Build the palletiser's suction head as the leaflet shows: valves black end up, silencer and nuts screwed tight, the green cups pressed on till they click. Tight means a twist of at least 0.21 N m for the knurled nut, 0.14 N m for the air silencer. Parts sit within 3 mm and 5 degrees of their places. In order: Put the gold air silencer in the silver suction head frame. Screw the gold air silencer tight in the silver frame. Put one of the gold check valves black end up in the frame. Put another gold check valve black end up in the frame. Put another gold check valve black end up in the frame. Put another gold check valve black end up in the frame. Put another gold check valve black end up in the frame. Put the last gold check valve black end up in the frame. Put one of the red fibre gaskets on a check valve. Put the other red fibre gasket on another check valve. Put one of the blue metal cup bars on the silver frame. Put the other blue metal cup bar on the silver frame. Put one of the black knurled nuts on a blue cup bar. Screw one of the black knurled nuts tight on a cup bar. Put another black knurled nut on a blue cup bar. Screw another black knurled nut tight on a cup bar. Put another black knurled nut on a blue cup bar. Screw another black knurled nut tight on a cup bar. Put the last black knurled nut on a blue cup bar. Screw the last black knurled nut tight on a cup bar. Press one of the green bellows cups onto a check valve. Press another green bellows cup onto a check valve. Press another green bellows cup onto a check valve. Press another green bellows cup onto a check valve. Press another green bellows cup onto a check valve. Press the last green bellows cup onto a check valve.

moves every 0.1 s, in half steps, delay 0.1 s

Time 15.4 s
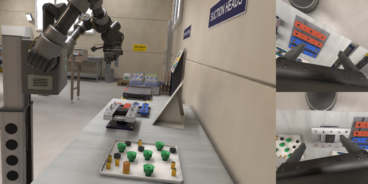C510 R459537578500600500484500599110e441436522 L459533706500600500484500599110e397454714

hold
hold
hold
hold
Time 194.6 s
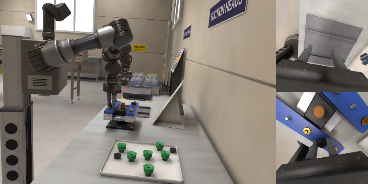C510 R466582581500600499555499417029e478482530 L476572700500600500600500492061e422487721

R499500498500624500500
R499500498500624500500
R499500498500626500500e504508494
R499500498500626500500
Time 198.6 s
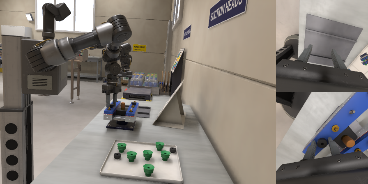C510 R466582581501600500548499588039e475476531 L476572700500600500600500492061e422487721

R500500500500472500500
hold
hold
R499500498
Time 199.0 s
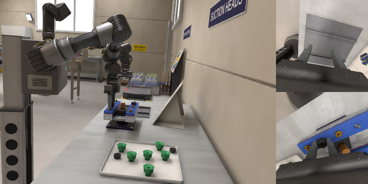C510 R466582581501600501531499595028e475476532 L476572700500600500600500492061e422487721

hold
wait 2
R499500498500550500500e499498503
R499500498500600500500
R499500498500622500500
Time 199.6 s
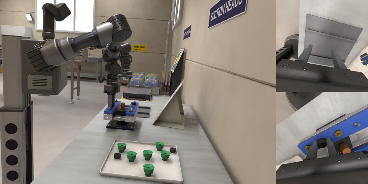C510 R466582581501600500552499586028e475476532 L476572700500600500600500492061e422487721

R499500498501626502500
R499500498501626502500e505510496
R499500498500626500500
R499500498500626500500
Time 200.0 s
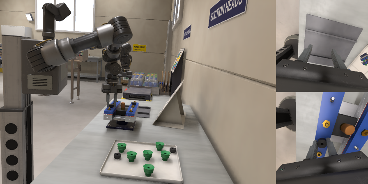C510 R466582581501600500599499514028e477478531 L476572700500600500600500492061e422486721

R499500498500626500500e504510494
R499500498500626500500
R499500498500626500500
R497500499500626500500e506510494
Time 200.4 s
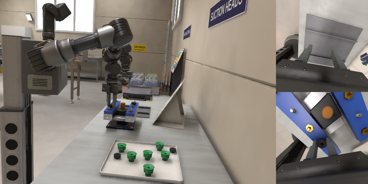C510 R466582581500600499573499431028e478481530 L476572700500600500600500492061e422487721

R497500499500626500500
R497500499500624500500e504508494
R497500499502626499500
R497500499502628499500
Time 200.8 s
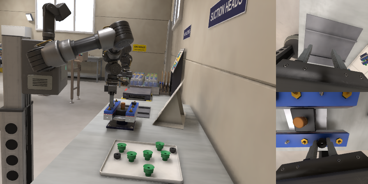C510 R466582581500600499492499400028e479483529 L476572700500600500600500492061e422487721

R497500499502626499500e504510494
R497500499502626499500
R497500499502626499500
R497500499502624499500e504508492
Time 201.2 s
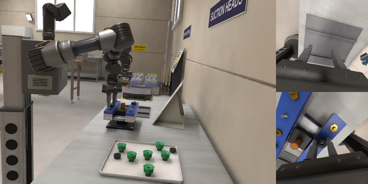C510 R466582581500600500416499445028e480486528 L476572700500600500600500492061e422487721

R497500499502624499500
R497500499500626500500
R497500499500622500500
R499500498500592500500e502508499
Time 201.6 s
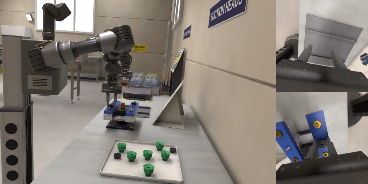C510 R466582581500600500405500531028e481488527 L476572700500600500600500492061e422487721

R499500498500560500510
R499500498500530500500
hold
R500500500
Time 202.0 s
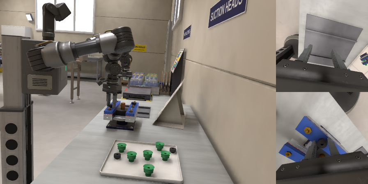C510 R466582581500600500423500564038e481489527 L476572700500600500600500492061e422487721

R500500500500492500500
R498500501500452500500
R498500501500408500500e497490503
R500500500500384500500
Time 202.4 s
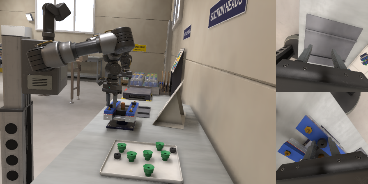C510 R465582581500600500411500546038e480488527 L476572700500600500600500492061e422487721

R500500500500380500500
R500500500500380500500e496488506
R500500500500382500500
R500498500502382499500
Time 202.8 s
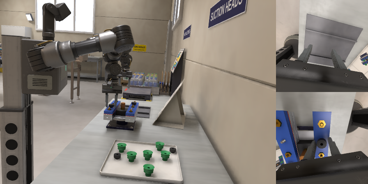C510 R466582581499600500407499463038e480486528 L476572700500600500600500492061e422487721

R500498500502380499500e493484505
R500500500500380500500
R500500500500380500500
R500500500500380500500
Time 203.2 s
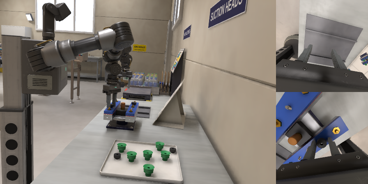C510 R465582581499600500467499406038e479483529 L476572699500600500600500492061e422487721

R499500498500380500500
R499500498500380500500e494486506
R500500500500382500500
R500498500500380500500
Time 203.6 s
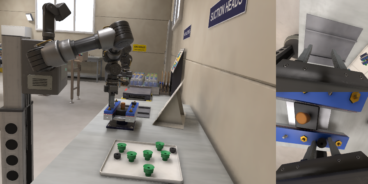C510 R466582581500600499549499413038e478481530 L476572699500600500600500492061e422487721

R500500500500380500500
R500500500502380499500e493486505
R500500500502382499500
R500498500500382500500
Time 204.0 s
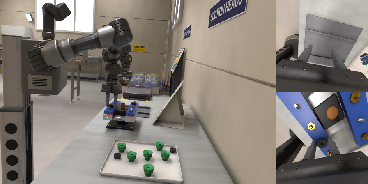C510 R466582581500600500598500480038e477479531 L476572700500600500600500492061e422487721

R500498500500380500500
R500500500500380500500e495488504
R500500500500380500500
R500500500500382500500
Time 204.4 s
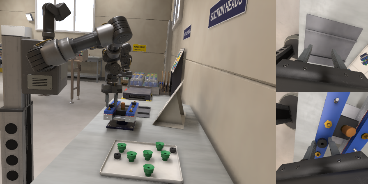C510 R466582581500600500579500561038e476477532 L476572700500600500600500492061e422486721

R500500500500386500500
R499500498500410500500e493490505
R499500498500442500462
R500500500500472500500
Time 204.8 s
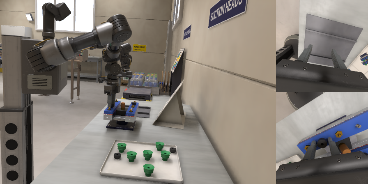C510 R466582581500600500520500598038e475475532 L476572700500600500600500492061e422487721

hold
hold
R499498498500508500500
R499498498500548500500
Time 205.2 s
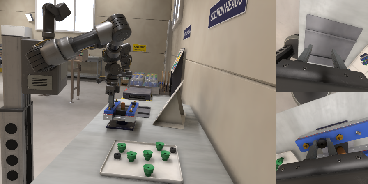C510 R466582581500600501513499599028e475475532 L476572700500600500600500492061e422487721

R499498498500594500500
R499498498500618500500e504508499
R499498498500622500500
R499498498500622500500
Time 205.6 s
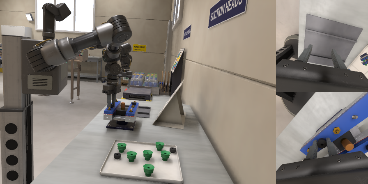C510 R466582581501600500570499571028e476477532 L476572700500600500600500492061e422487721

R499498498500622500500e505508496
R499498498500622500500
R499500498500622500500
R499500496500624500500e504508494
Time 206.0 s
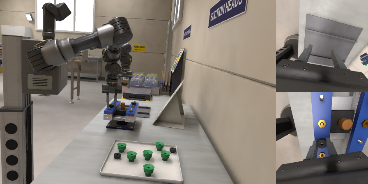C510 R466582581501600500600499492028e477480531 L476572700500600500600500492061e422486721

R499500496501622502500
R499500496501622502500
R497500497500622500500e504510494
R497500497500622500500
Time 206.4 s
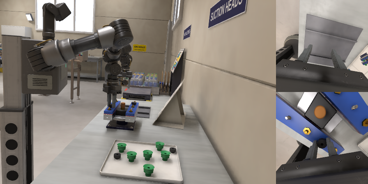C510 R466582581500600499558499418028e478482530 L476572700500600500600500492061e422487721

R497500499500622500500
R497500499502622499500e506510492
R497500499502624499500
R497500499500624500500
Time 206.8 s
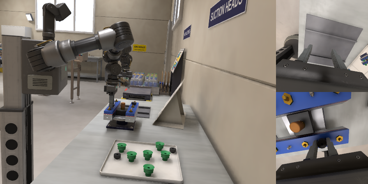C510 R466582581500600499475499403028e479484529 L476572700500600500600500492061e422487721

R497500499500622500500e504510494
R497500499502620499500
R497500499502622499500
R497500499500622500500e504510494
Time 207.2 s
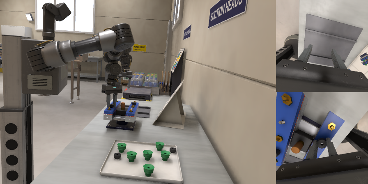C510 R466582581500600500410500457028e480487528 L476572700500600500600500492061e422487721

R497500499500618500500
R498500501500592500500
R498500501500560500500
R498500501500532500500
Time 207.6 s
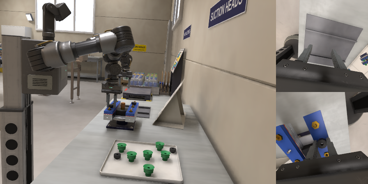C510 R466582581500600500404500527028e481488527 L476572700500600500600500492061e422487721

hold
hold
hold
R499500498500502500512
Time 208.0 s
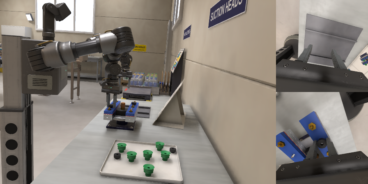C510 R466582581500600500406500535028e481489527 L476572700500600500600500492061e422487721

hold
hold
hold
R500488500
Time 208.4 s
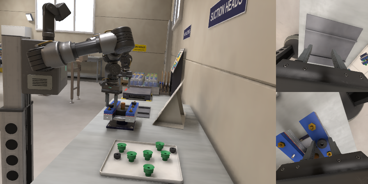C510 R466582581500600500406500535040e481489527 L476572700500600500600500492061e422487721

R500470500e493474492
R509456490500494500500e487460481
R526448472498482501500
R551460448494466502500
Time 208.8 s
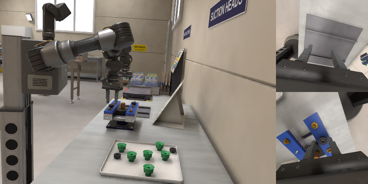C510 R468574579500600499405500530040e479482523 L476572700500600500600500492061e422487721

R574484427492450503500
R589506411490440501500
R596514406489436500500
R594520407489436498500e495500455
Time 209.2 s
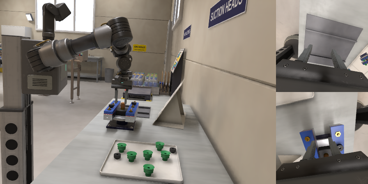C510 R485574562500600493400499491040e478481511 L476572699500600500600500492061e422487721

R593524410490438495500e495502462
R593530410490438495500e498510465
R595534409490438495500e500516464
R594538411491438493500
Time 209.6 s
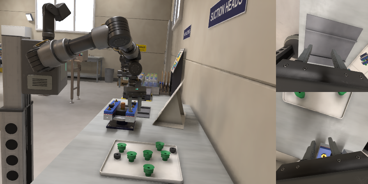C510 R505580544506599488414499449040e477483503 L476572700500600500600500492061e422487721

R594540413492438490500
R594540413492438490500e502550446
R594538413494438489500e502564440
R594538413494440489500e498564439
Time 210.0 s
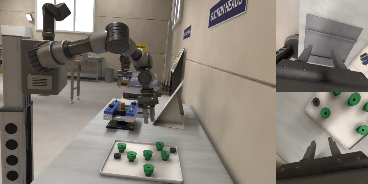C510 R524588526517598488444500417040e478492493 L476572700500600500600500492061e422487721

R595540415496440489500e494556447
R587536422496444489500e492552454
R574530433497450491500e495546468
R557522450499462492500
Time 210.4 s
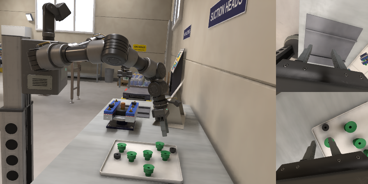C510 R542595510526597494480500402040e477503484 L476572699500600500600500492061e422487721

R540516469500474494500
R522508484500486494500
R509502495
hold
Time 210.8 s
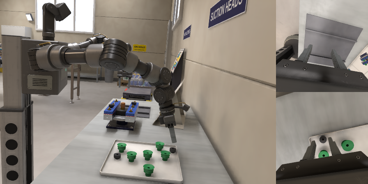C510 R547597506529596498492500400040e476505482 L476572699500600500600500492061e422487721

hold
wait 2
R501500502
R499500503
hold
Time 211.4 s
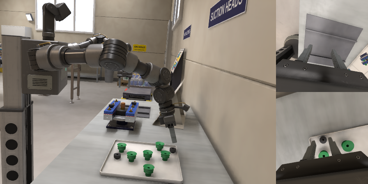C510 R547597506530595498492500400040e476505482 L476572699500600500600500492061e422487721

hold
hold
R499516498
R499530496
R499544496
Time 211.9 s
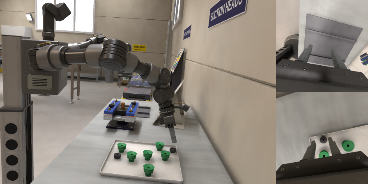C510 R547599506530596498492500400040e477507482 L476572700500600500600500492061e422487721

R502546499
R500540500
R500528500500500500460
R498514501
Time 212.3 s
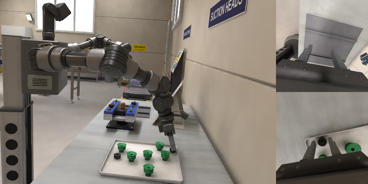C510 R547608505529596498492500400040e478512483 L476572699500600500600500492061e422487721

hold
hold
R500496500
R498480505500496500500
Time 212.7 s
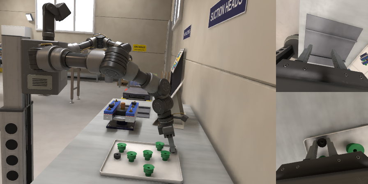C510 R547609506529596498492500400029e478513483 L476572699500600500600500492061e422487721

R492462513500490500500
R474444539500466500500e488464479
R454434567500442500500e480456469
R437436592500422500500
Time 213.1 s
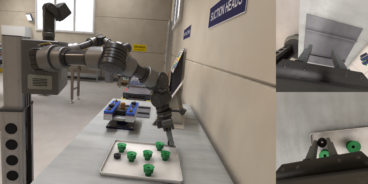C510 R542599513530595504514500401029e475506479 L476572699500600500600500492061e422486721

R427446605501410502500
R424452610501404502500
R423452610501404502500
R421452611501404502500
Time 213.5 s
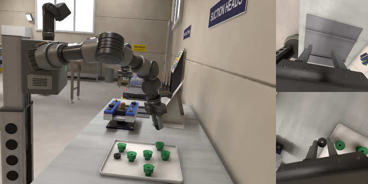C510 R527588534521596521572499430029e473497478 L476572699500600500600500492061e422487721

R420454609501404502500e508456540
R419454607500404500500e510454552
R419454607500404500500e511454562
R417458606501404502500e514458574
